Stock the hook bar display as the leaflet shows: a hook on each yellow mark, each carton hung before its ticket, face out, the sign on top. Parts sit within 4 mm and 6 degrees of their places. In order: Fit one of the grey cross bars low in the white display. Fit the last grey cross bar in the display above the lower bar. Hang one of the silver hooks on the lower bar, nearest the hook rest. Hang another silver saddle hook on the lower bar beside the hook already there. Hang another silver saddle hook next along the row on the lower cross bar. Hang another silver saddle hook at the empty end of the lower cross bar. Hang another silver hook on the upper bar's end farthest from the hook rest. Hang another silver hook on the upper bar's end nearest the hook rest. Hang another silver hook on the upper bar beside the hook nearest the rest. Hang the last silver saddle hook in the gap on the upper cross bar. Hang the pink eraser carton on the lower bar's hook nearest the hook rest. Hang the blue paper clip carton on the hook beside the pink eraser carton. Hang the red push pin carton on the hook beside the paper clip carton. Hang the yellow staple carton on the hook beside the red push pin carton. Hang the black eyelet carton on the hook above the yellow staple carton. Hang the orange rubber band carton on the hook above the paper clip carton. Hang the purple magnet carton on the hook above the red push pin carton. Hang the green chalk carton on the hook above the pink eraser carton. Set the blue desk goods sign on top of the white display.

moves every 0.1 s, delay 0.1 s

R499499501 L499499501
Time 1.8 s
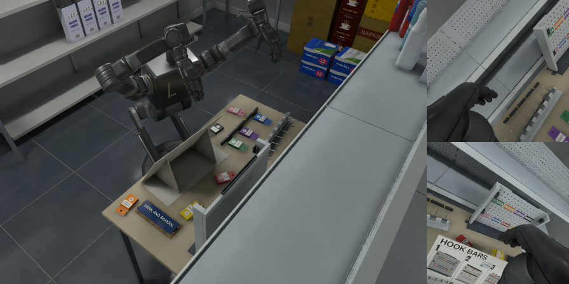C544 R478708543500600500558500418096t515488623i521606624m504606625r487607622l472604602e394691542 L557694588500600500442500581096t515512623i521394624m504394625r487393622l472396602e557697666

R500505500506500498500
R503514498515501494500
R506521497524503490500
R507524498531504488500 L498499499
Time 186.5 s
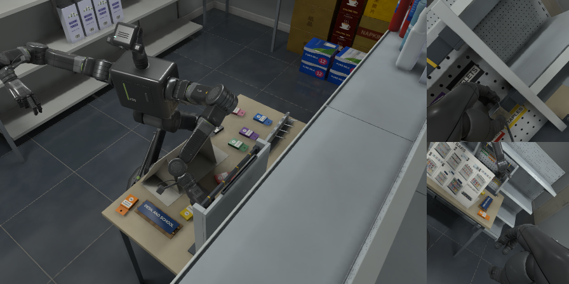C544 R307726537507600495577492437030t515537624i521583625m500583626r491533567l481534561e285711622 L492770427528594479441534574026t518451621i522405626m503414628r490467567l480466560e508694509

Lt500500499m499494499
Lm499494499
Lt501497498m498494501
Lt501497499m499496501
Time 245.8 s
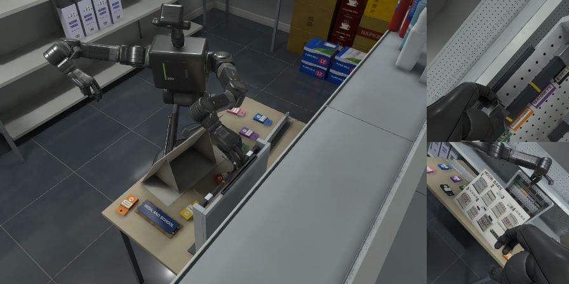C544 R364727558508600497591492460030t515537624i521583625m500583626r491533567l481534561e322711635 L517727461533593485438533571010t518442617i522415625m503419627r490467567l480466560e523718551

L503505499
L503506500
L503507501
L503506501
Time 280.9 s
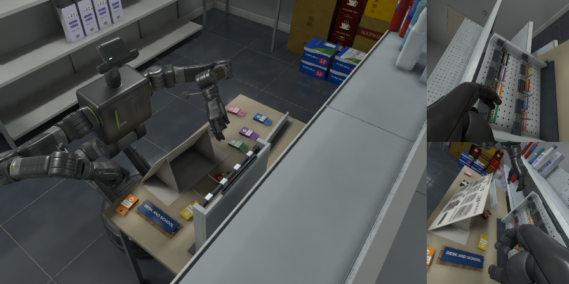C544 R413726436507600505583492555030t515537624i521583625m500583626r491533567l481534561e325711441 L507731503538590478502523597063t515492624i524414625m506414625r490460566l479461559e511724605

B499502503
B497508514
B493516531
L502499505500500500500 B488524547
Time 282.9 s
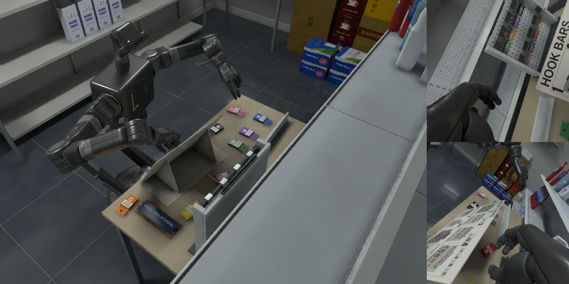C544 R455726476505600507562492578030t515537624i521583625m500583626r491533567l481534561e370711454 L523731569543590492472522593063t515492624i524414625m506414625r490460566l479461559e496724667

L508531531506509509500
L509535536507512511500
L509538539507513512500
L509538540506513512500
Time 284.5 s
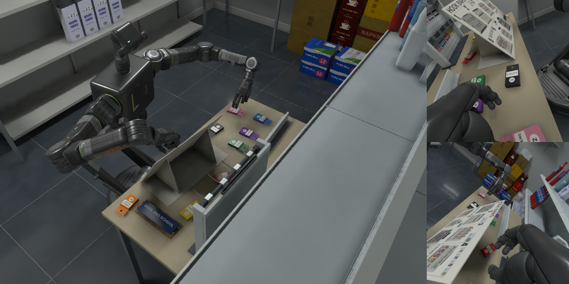C544 R455726476505600507562492578030t515537624i521583625m500583626r491533567l481534561e370712454 L533789625481598509536499593063t515492624i524414625m506414625r490460566l479461559e488744680

L502515512501506504500
L501505505
hold
hold
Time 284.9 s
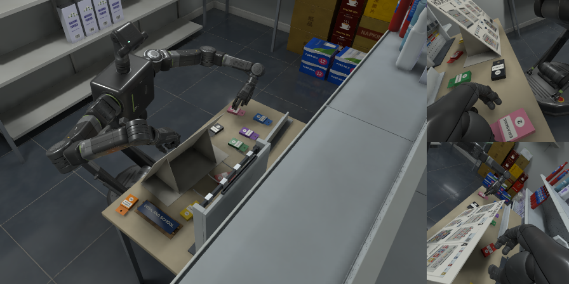C544 R455726476505600507562492578030t515537624i521583625m500583626r491533567l481534561e370712454 L534797630475596512544500590063t515492624i524414625m506414625r490460566l479461559e491747675

L499499500
L499505499
L498514498
L498520498500501500500
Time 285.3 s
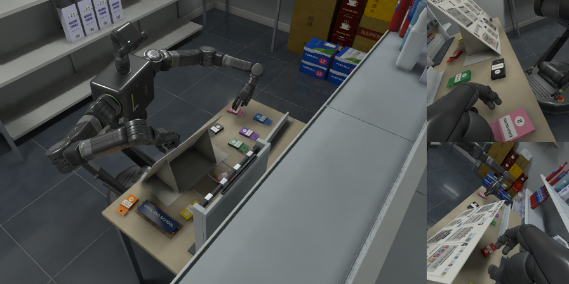C544 R455726476505600507562492578030t515537624i521583625m500583626r491533567l481534561e370712454 L534798630475596512544500590063t515492624i524414625m506414625r490460566l479461559e491748675

L499520499
L499518499
L499516500
L499512501
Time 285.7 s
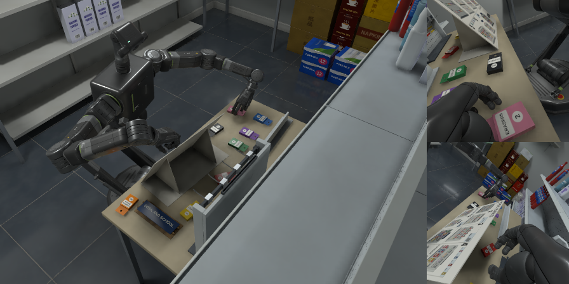C544 R455726476505600507562492578030t515537624i521583625m500583626r491533567l481534561e370712454 L534807629475596513545500589063t515492624i524414625m506414625r490460566l479461559e491751673

Le500499500
hold
L499501501
hold
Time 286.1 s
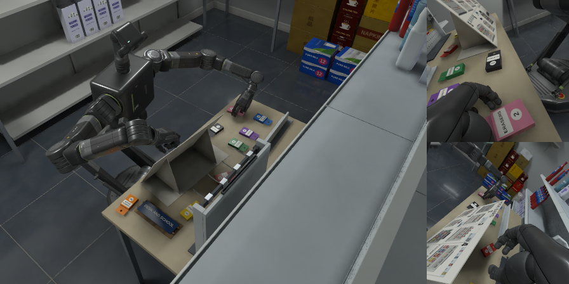C544 R455726476505600507562492578030t515537624i521583625m500583626r491533567l481534561e370712454 L534809629475596512545500589063t515492624i524414625m506415624r490460566l479461559e491751673

Lt500497500i500503500m500502501
Lt500495500i500505500m500505501
L499500501t500495500i500505500
Lt500495500i500505500
Lt500496500i500505500m500505500
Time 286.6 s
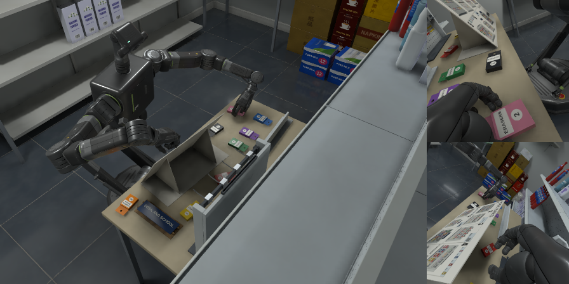C544 R454726476505600507562492578030t515537624i521583625m500583626r491533567l481534561e370712454 L534809629475596512545501589055t515487624i523419625m507417625r490460566l479461559e491751673

Lt500496500i500505500m500505500
Lt500496500i500505500
Lt500501500i501500500m499505500
Li500499500m499505500
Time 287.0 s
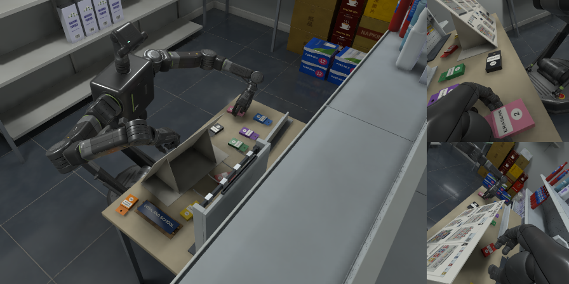C544 R455726476505600507562492578030t515537624i521583625m500583626r491533567l481534561e370712454 L534809629475596512545501589048t515485624i524423626m507421625r490460566l479461559e491751673

hold
Lt500499500i500501500m499500500
Lt500493500i500503500m500501500r500500499
Lt500489499i500506499m500503499r500500497l500500498
Lt500488498i499506499m500505499
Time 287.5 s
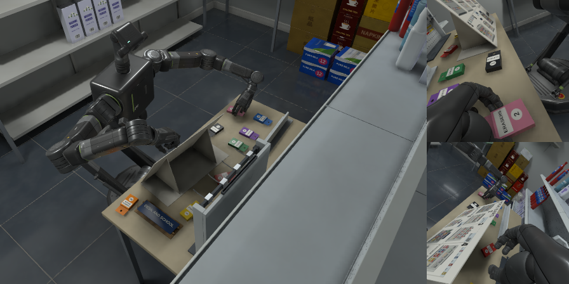C544 R455726476505600507562492578030t515537624i521583625m500583626r491533567l481534561e370712454 L534809629475596512545500589047t515485625i524423626m506422625r490460566l479461559e491751673

Lr500500497l501500497
Lt501489498i499507499m500507499r500500497
Lt501489499l501499498
Lr500500497l500500498
Ll500500498
Lm499506499r500499497l500500498
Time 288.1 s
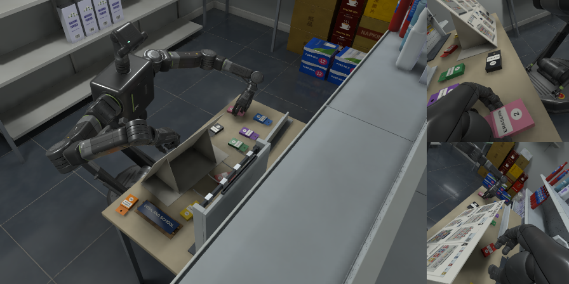C544 R455726476505600507562492578030t515537624i521583625m500583626r491533567l481534561e370712454 L534809629475596512545500589045t515484624i524424625m507423625r490460560l479460555e491751673

hold
Lr500499498l500499498
hold
Lr500499498
Rt500498500i500501500
Rt499488502i500507501m501504500r499501500 Lr499499499l500499499
Rt499471503i501514501m502512500r499502500l500501500
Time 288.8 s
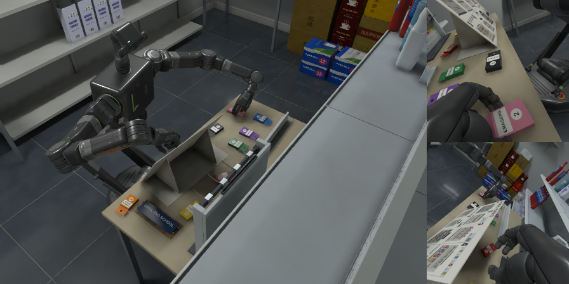C544 R455726476505600507562492578032t515536624i521583625m500583626r491533567l481534561e370712454 L533809629475596512545500589045t515484624i524424625m506423625r490458556l478459552e491751673

Rt500459500i502520499m505519500r499505499l499502499
Rt501463496i502513498m505519499r500504500l499502500
Ri502508498l500502502
Rt500489497m502506499r500502500l500501500
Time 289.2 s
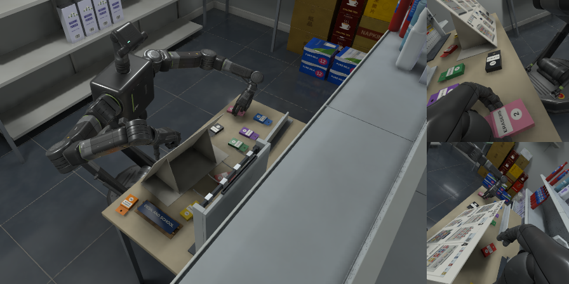C544 R455726476505600507562492578093t515495625i523603625m505603626r491537567l479536560e370712454 L533809629475596512545500589045t515484624i524424625m506423625r490458556l478458551e491751673

Rr499502500l500501500
Ri500501500l500501500
Rt500505501i500497501m500499500r500502499l500502499 L500500501
R499498503502503500500t500512501i500490501m500493500 L500492499500500499500
R499498507505508501500t500516501i500486501m500488500l500501499 L500481497500500498500
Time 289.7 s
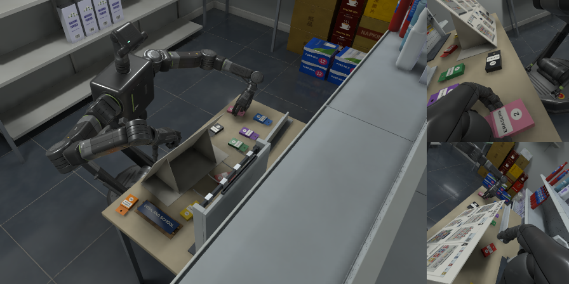C544 R455726476505600507562492578096t515489623i524605624m506606625r490539567l479538561e370712454 L534809629475596512545500589045t515484624i524424625m506423625r490458556l478458551e491751673

R499497510508513501500t500514500i500488500m500488500 L501473485498499493500
R499497512509516501500t500513500i500489500m500488500 L502471471496498487500
R499497512510518500500t500513500i500489500m500488500 L503471459493497483500
R501497512511518500500t500513500i500488500m500488500 L504470455492497481500
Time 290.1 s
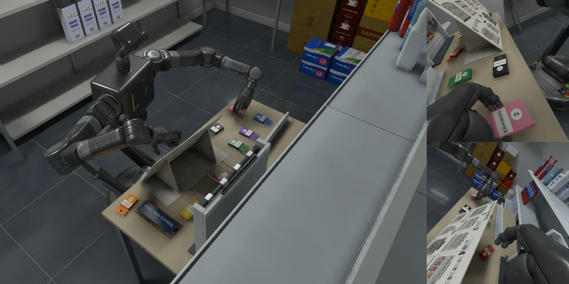C544 R455726480505599515573486567069t515506624i524589626m506592625r491540566l479539560e367714453 L535801623484598510544498590045t515484624i524424625m506424625r490458556l478458551e490749676

R502497512511518500500t500512500i500489500m500488500 L503469454492497481500e498491505
R504498512511518500500i500490500m500488500 L502468454491497480500e499491504
R505498513510519500500t500501500i500494500m500495500 L501467454490497481500e500492502
R506499512510519500500t500501500m500495500 L500467455490497482500
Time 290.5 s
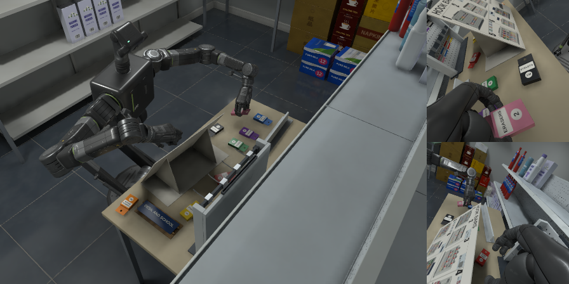C544 R456725485510596527587478544040t515521624i524575626m506577625r491540566l479539560e362717454 L537789605510600499540497592045t515484624i524424625m506424625r490458556l478458551e489745678

R509498512510518500500t500503499i499497499 L500465455490496482500
R512498511511518500500t500499500i500499500m500499500 L499465456489496482500
R516498511511518501500t500501500i500498500m500499500 L497463456488496482500
R519498511511518501500t501511498i500494499m500494498r499500498l500500498 L495463456488497482500
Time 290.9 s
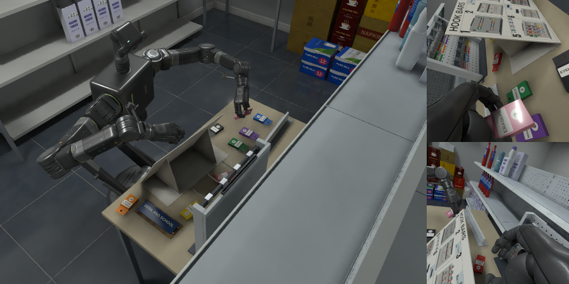C544 R460724489518591537595474517034t515523624i523571625m506573625r491540566l479539560e359720454 L538775586534593487535500594045t515484624i524424625m506424625r490458556l478458551e491744676

R523498512512517501500t500499500i500501500m500499500r499500500l500501500 L494462456488497483500
R526498512513516501500t500498500l500500501 L493461458487497483500
R530497512514516502500t499495501m500502501r500500501l500500501e516483501 L490460459486497484500e507495486
R532497512515515502500i500501500e519481501 L488460459485498485500
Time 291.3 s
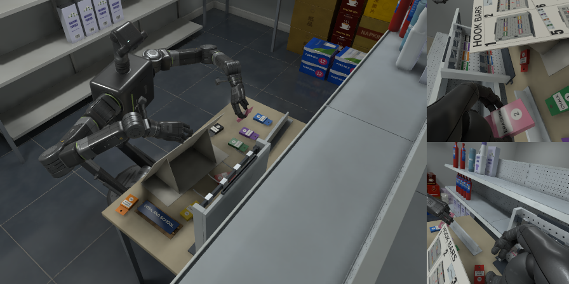C544 R469724494526584546596475490031t515524624i524570625m506571625r490540565l479539559e363717453 L537760568556579475531508595045t515484624i524424625m506424625r490458556l478458551e493742672

R534496512516514501500e522480502 L485460460485499485500
R535497512517513501500 L482461461485499486500
R537496512517512500500 L479461461484499487500
R536496513517511500500 L476464463483500488500
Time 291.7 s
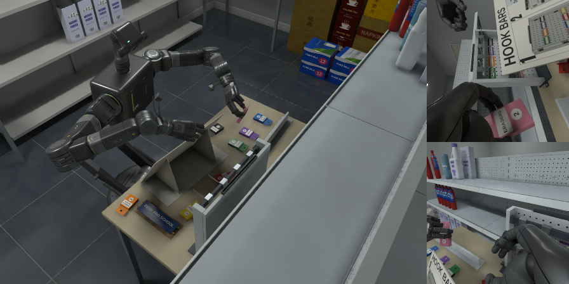C544 R484722499534574558593482467034t515522624i524571625m506571625r490540566l478539560e371709454 L532744551571560462532521592045t515484624i524424625m506424625r490458556l478458551e497742664

R533496512516509499500 L472465464483501488500t500488498m500505499r500499499
R527496510514508499500 L468467464482502489500
R517497506509505499500 L464472464482502490500
L461476464482503491500
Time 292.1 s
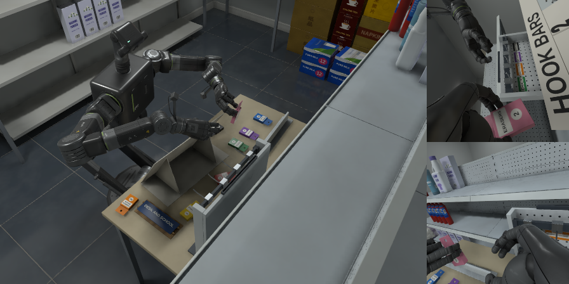C544 R497721503543560568588491453034t515523624i524571625m506571625r490540566l478539560e382704455 L522729535578538450537536586045t515484624i524424625m506424625r490457556l478458551e499749651

L463482469484504492500
L468488475487503494500
R499498502 L479494485491502497500
L490497494
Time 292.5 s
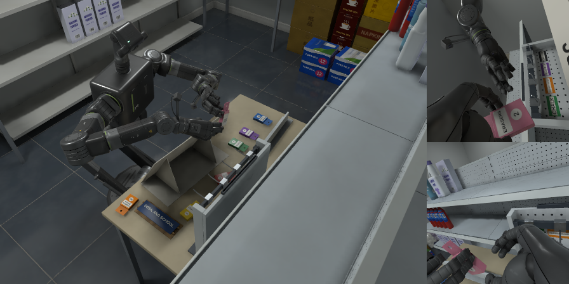C544 R499721504544557569587492451034t515523624i524571625m506571625r490540566l478539560e383704456 L508721522578519441545549575045t515484624i524424625m506424625r490457556l478458551e496761635

R500499503500500500500
hold
hold
hold
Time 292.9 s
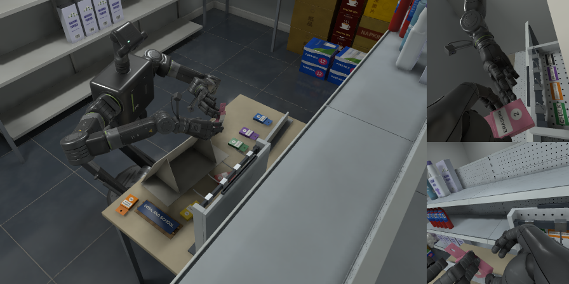C544 R499720504544557569587492451034t515523624i524571625m506571625r490540566l478539560e383703456 L505721520578516439546552572045t515484624i524424625m506424625r490457556l478458551e495764632

hold
R499498501 L500499501
R499498502 L500499501
Re499497501
L499499501
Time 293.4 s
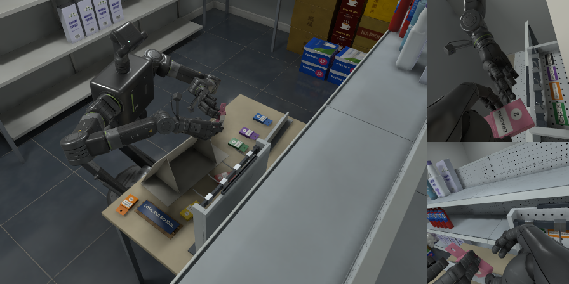C544 R499720504544557569587492451034t515523624i524571625m506571625r490540566l478539560e383704456 L506721520578516439546552572045t515484624i524424625m506424625r490457556l478458551e495764632

hold
hold
R504505507501500500500
R508511512503499500500
R510513516
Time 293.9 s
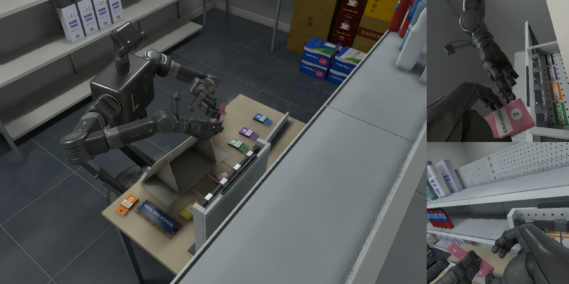C544 R500721505544557569587492451034t515523624i524571625m506571625r490540566l478539560e384703456 L506721520578516439546552572045t515484624i524424625m506424625r490457556l478458551e495764632

R509511515
R507509514
R505507512
R503504508
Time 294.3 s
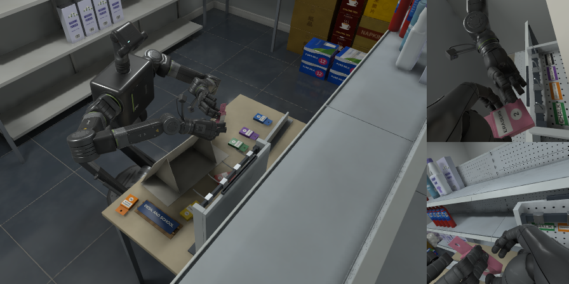C544 R504726510543555571587494452034t515523624i524571625m506571625r490540566l478539560e389702457 L506721520578516439546552572045t515484624i524424625m506424625r490457556l478458551e495764632

hold
hold
hold
Rt500502500i500498500m500497500
Rt500504500i500496500m500495500
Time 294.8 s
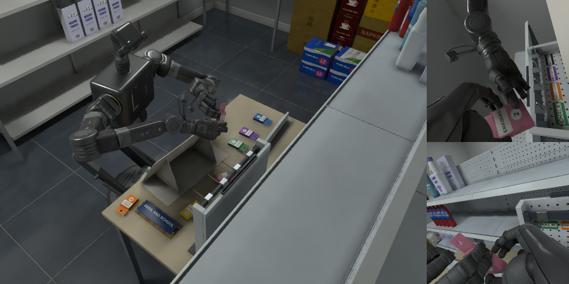C544 R505727512543555571587494452034t515523624i524571625m506571625r490540566l478539560e390701457 L506721520578516439546552572045t515484624i524424625m506424625r490457556l478458551e495764632

Rt500504500i500496500
Rt500504500i500496500m500495500
Rt500503500i500496500m500495500
Rt500503500i500496500m500495500
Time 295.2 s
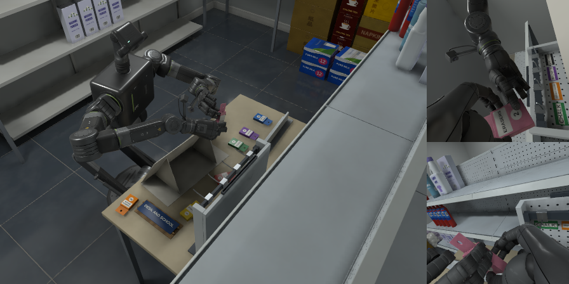C544 R505727512543555571587494452025t515527624i524567625m506566625r490540566l478539560e390701457 L506721520578516439546552572045t515484624i524424625m506424625r490457556l478458551e495764632

Rt500503500i500496500m500495500
Rt500504500i500496500m500495500
Ri500495500m500495500
Rt500501500i500495500m500497500
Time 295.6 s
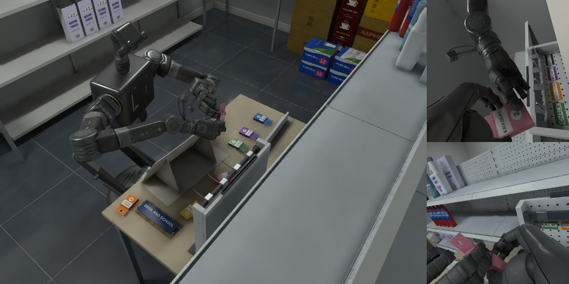C544 R505727512543555571587494452016t515530624i524562625m506560625r490540566l478539560e390701457 L506721520578516439546552572045t515484624i524424625m506424625r490457556l478458551e495764632

Rt500499500i500495500m500500499
Rt500502500i500499500m500498499
Rt500507498i499499499m500496498r500500499l500500499
Rt501512497i499497498m500494498r500500497l501500497
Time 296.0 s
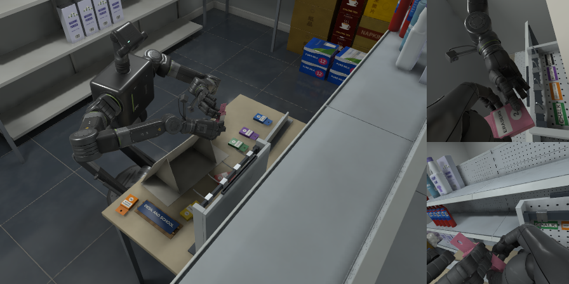C544 R505727512544555571587493452014t515529625i524558626m506558625r490540566l478539560e390701457 L506721520578516439546552572045t515484624i524424625m506424625r490457556l478458551e495764632

Rt501513496i499495498m500494498
Rr500500497l501501497
Rr500500497l501500498
Rt501511497l500500498
